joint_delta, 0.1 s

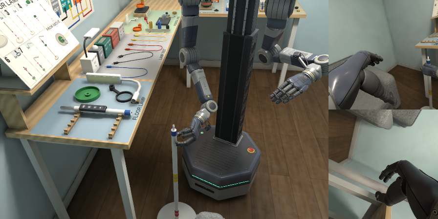R joints -38 13 -18 37 -96 -59 50, 485 -55 700, 67 -69 -27, 72 70 0, 32, tips 15 23 124, 24 70 126, 7 70 125, -10 40 66, -22 40 59. L joints 5 -22 61 111 91 -92 -56, 286 308 944, 40 -50 -77, -86 9 -50, 96, tips 15 12 123, 21 -106 124, 4 -106 125, -13 -107 122, -28 -104 102. Torso joints 628. Base. Camera 1308 442 1604, -66 -45 -60, -53 84 -5

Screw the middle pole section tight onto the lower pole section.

R518465509580514540459501t500500500i500500500m500500500r500500500l500500499 L500500500501501500501500 B500500500
